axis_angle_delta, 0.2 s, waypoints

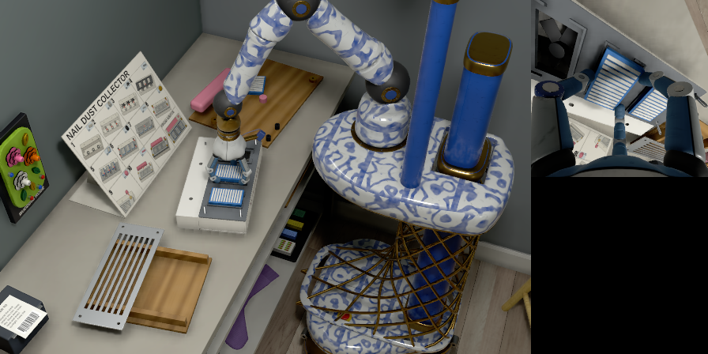R 419 200 83, 2 0 -100, -25 97 0, 67, tips 0 -47 147, 33 19 147, -33 20 147. Base. Camera -214 1438 1462, 28 -65 -71, -92 -38 -1

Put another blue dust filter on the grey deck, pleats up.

position: 0.0 0.0 -0.3; gripper: 5.2; thumb: 0.0 1.1 -0.1; index: -0.4 -0.7 -0.2; middle: 0.4 -0.7 -0.2
base: 0.0 0.0 0.0
